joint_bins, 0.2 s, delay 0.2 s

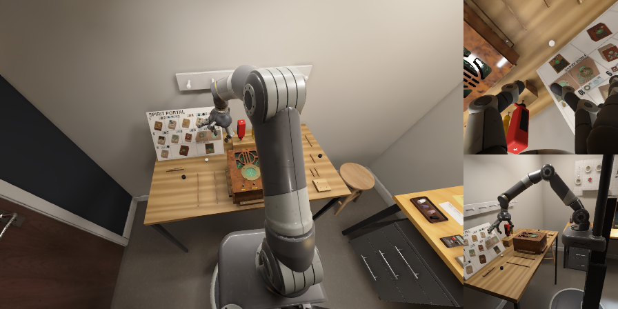R joints -9 33 5 88 -16 61 -53, 674 153 198, 10 8 -99, 64 76 12, 51, tips 0 -44 176, 30 124 157, 0 30 178, -30 125 157. Torso joints 859. Base. Head -5 50. Camera 16 150 823, 63 -6 -77, -9 -100 0

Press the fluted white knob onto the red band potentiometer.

126 132 132 127 124 129 118 30 128 135 125 128 125 131 128 108 122 128 126 131 128 128 128 128 128 128
